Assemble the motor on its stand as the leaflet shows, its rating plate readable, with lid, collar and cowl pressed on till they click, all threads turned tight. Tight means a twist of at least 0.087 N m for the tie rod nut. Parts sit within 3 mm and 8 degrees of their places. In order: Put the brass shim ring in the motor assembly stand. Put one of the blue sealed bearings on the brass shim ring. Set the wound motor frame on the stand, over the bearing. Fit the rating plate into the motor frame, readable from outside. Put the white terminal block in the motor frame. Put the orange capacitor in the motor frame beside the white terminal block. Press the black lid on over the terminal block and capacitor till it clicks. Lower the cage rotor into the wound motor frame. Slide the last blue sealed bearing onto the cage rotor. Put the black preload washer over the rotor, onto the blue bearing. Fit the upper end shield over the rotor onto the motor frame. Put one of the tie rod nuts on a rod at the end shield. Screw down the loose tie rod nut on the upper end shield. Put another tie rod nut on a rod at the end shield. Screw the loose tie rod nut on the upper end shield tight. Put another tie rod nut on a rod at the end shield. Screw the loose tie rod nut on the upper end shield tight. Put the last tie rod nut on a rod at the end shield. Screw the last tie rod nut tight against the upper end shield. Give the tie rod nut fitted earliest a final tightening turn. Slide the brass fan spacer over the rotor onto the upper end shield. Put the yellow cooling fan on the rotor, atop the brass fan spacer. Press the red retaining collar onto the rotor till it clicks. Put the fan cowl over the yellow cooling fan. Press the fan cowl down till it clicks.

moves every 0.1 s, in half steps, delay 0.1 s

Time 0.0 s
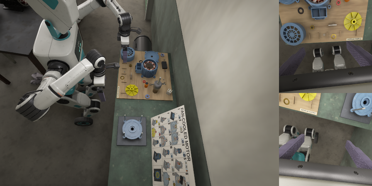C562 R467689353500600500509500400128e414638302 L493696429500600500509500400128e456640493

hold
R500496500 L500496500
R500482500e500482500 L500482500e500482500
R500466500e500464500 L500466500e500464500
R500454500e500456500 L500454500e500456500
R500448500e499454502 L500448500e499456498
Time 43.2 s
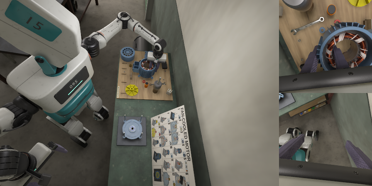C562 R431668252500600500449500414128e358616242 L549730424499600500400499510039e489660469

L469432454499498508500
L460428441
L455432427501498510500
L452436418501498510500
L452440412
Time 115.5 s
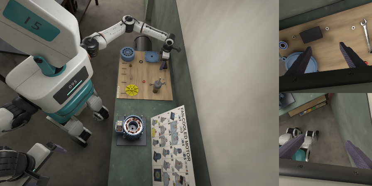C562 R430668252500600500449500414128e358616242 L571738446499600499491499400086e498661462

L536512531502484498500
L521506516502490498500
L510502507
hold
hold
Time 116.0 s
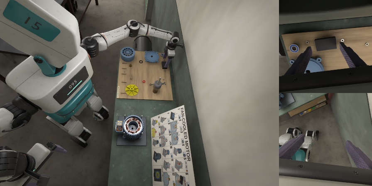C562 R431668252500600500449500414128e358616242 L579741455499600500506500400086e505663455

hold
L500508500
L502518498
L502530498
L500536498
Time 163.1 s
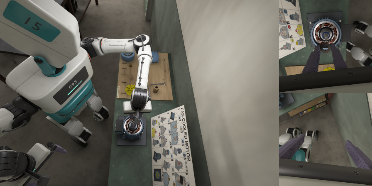C562 R430668252500600500449500414128e358616242 L514698313499600501400500493033e518635388

L498498470498508500500
L501500488
hold
L500500500
hold
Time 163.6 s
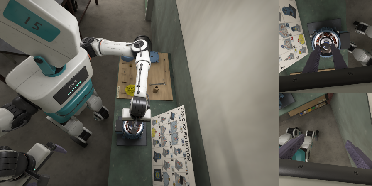C562 R431668252500600500449500414128e358616242 L513697305500600500400500499033e516634380

hold
L500504506
L499510514502500498500
L499518520
L499524520502500500500
L499528512
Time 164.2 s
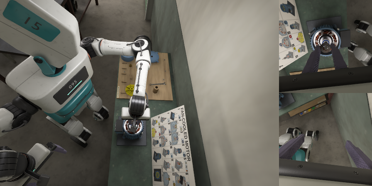C562 R430668252500600500449500414128e358616242 L513700308501600501400501499033e517635382

L500532504
L500544502
L500554500
L502548500e504518498
L500534500e502510498
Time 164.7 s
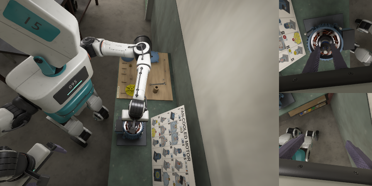C562 R430668252500600500449500414128e358616242 L513710310500600501400500500033e518641383

L498520500e500504496
L500512500e500504498
hold
hold
hold
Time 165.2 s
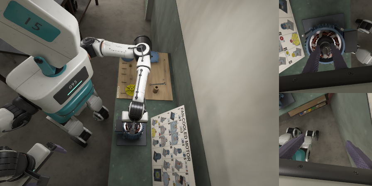C562 R431668252500600500449500414128e358616242 L513716310500600501400500500033e519642383

L500502500500500500510
hold
hold
hold
L500498500
L500488500
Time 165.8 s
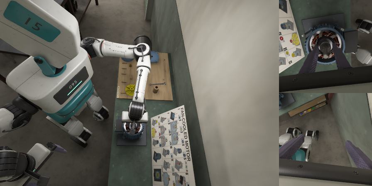C562 R431668252500600500449500414128e358616242 L513716310500600501400500500043e519642383

L500474502
L501460512500498500500
L498454524500494500500
L499460548500486500500
L499474570500482500500
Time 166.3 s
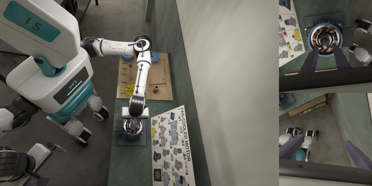C562 R430668252500600500449500414128e358616242 L512707314500600501400500496043e519639386

L499490590500478500500e508488585
L499506600502474500540e505494597
L500516604502472502540e501508600
L504520605502472502540e494516604
L507522603500474500540e486518603
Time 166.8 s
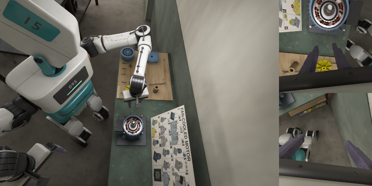C562 R430668252500600500449500414128e358616242 L513707340500600501404500473043e520637411

L507524603500474500540e478522603
L509526603502472500540
L513526603502472502536
L515524603502474502500
L517524603502474500500
